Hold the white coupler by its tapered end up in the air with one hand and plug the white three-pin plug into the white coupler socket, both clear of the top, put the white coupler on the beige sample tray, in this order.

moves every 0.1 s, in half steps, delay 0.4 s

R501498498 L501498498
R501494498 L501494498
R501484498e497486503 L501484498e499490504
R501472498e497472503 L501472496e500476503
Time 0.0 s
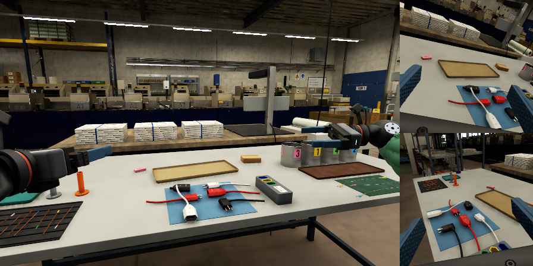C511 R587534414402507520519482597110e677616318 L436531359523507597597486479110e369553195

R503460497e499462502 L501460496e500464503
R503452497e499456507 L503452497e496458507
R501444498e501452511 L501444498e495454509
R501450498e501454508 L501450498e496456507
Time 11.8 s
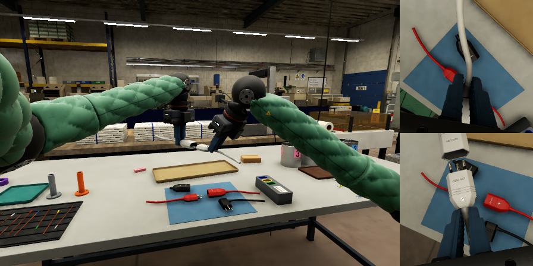C511 R509544408459583539570500572008e634567363 L481546436500600500571500571009e418516329

R479494513
R481496513
R485498511502500501500
R488496508
R488494508
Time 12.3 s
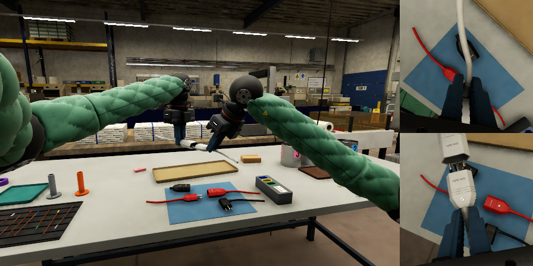C511 R507544409460583540570500571008e632566364 L481546436500600500571500571009e418516329

R486496507
R491496505
hold
R497496500
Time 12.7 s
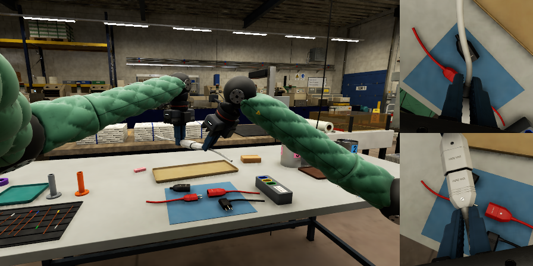C511 R504544413460582540570500571008e629566365 L481546436500600500571500571009e418516329

hold
R496496502
R488496508
R480496515
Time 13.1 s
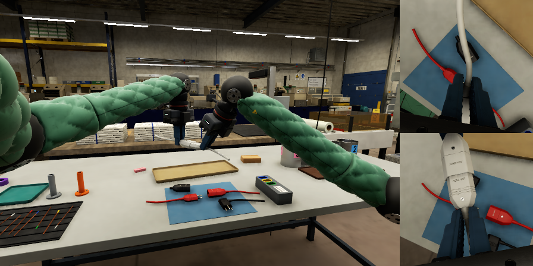C511 R503544414460583540570500571008e628565366 L480546436500600500570500571009e418515329

R478498518
R479498519
R479496519
R479496519
hold
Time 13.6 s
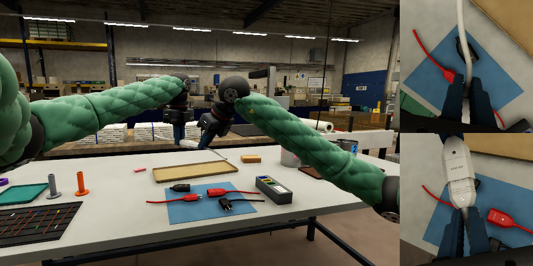C511 R501543415461583540570500571008e626565367 L480546436499600501570500571009e418515329

R487496510
R496496502
R505498494
R510498488
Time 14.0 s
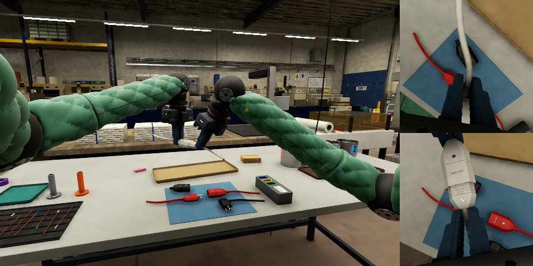C511 R499544418461584538570500571008e623564369 L479546437498600501570500571009e418515329

R511498486
R506498489
hold
hold
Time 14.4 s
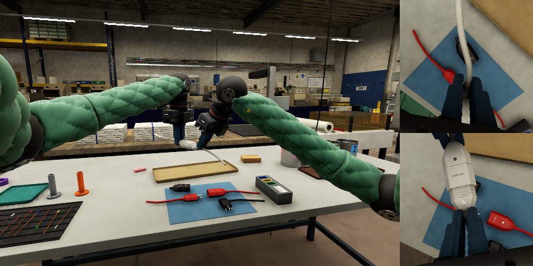C511 R500543417461583540570499571005e625564368 L480546436499600501570500571009e418515329

hold
R506508515498492499500e504500501 L497504510500492500500
R509518536498482499500e517494504 L496516523500482500500
R514530556500472500500e530486507 L498528534500472500500
R518536569500466500500e535480511 L498534543502466501500
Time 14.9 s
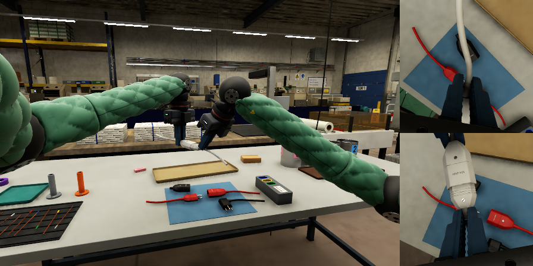C511 R501543415459582541570500571005e627565367 L481546436500600500571500571009e418516329

R520538576500464500500e530476514 L500536544503464500500
R517536577500462500500e518476515 L498536543501464498500
R513536576502462501500 L497538541500462500500
R511538577502464501500 L498538543502462501500
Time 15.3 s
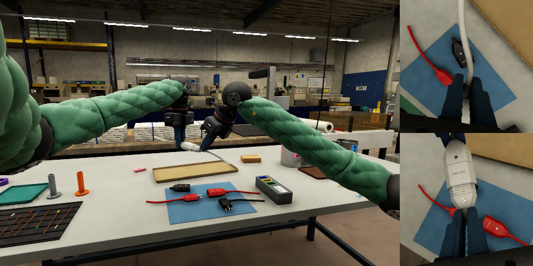C511 R503548423455582535561500579005e631563367 L480550440500600499561500579009e422517331

R512538580500464500500 L501538543502462501500
R510538579500464500500 L503536544503464500500
R508538582503462500500 L503536544503464500500
R506536578503462500500e444476534 L504536542502464501500
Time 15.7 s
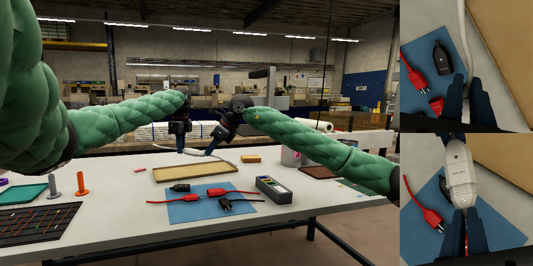C511 R506555438448582522540500592005e637558370 L480558449501600499540500592009e430519335

R503536578500464500500 L504536542500462500500
R501540577500464500500 L504538542501462498500
R500540575501466498500 L507538539503464500500
R499538567503468500500 L508536535502468501500
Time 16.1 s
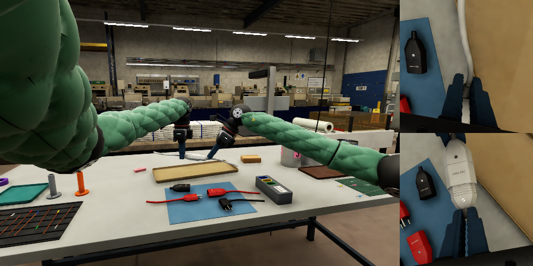C511 R509566458443582505509500600005e635552376 L481568461500600500510500600009e440520340

R498530550503474500500 L507528526502476501500
R498520534501482498500 L506518515502482501500
R497508516 L502506504
L500498497501498498500
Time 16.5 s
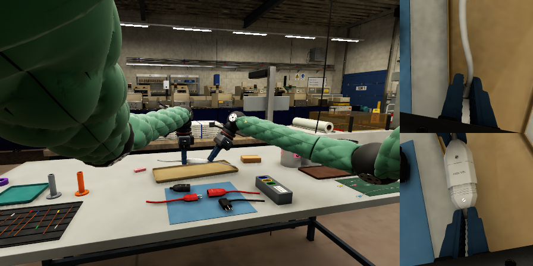C511 R510575475444582489482501598005e622545384 L482578471501600500482501598009e453519346

hold
L501494496
hold
L501498496
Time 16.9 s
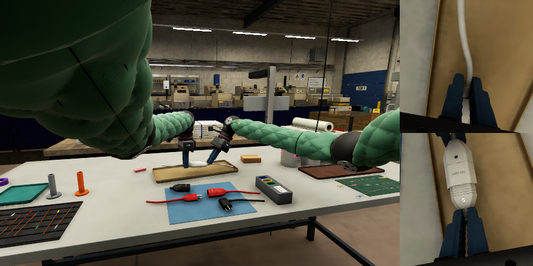C511 R510581484446582481468501595005e612539389 L483583476500600499468500595009e462516349

R498508496 L501506496
R498520496 L499518494
R498528496 L501524496
R498526496 L502524494
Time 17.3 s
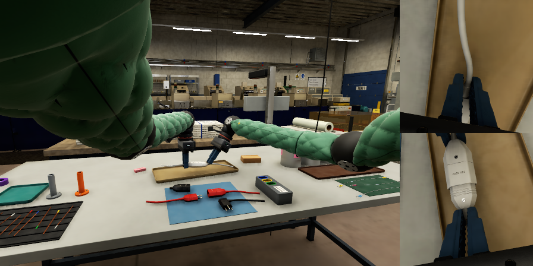C511 R510581484446582481468500595005e612539389 L483583476500600500468500595009e462516349

R498520496 L501518493
R498514496 L501510493
L501502493
R498500496
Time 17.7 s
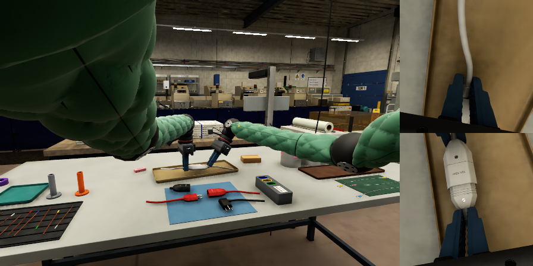C511 R510585484446582481468500595005e612540388 L483587476500600500468501595009e464517350

hold
R498500496500498500500
hold
R498500496500500500500
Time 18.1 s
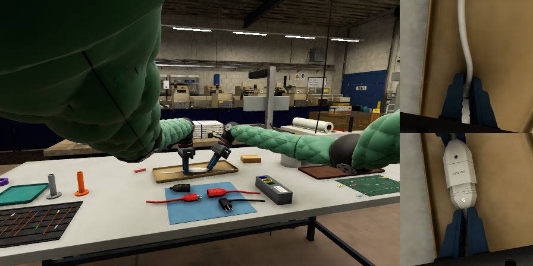C511 R510589484446582481468500595005e611541388 L483591476500600500468500595009e466518350

R499496494 L499492492
hold
R500496497
hold
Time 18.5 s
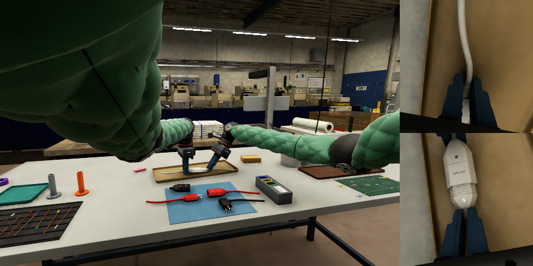C511 R510589484446582481467500594005e611540388 L483591476500600500468500595009e466518350

R500496497500500500519 L498494493501500498514
hold
L498494493500500500500
hold
